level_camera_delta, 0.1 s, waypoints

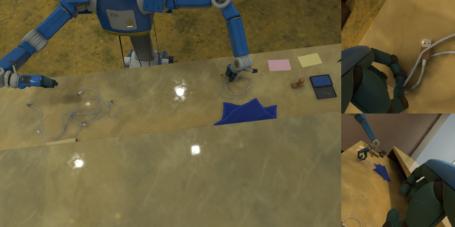R -586 929 509, 47 88 10, 88 -45 -15, 17, tips 17 24 107, 17 70 108, 6 43 74. L 289 1216 681, -14 92 -37, 14 -36 -92, 0, tips 17 -41 106, 23 -48 106, 7 -45 63. Base. Camera 1226, -4 93 36, 100 5 0

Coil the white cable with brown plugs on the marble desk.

R499500500500500501499t500500500i500500500m500500500 L500500501500498499501t502494497i498504497m500501500 B500499500
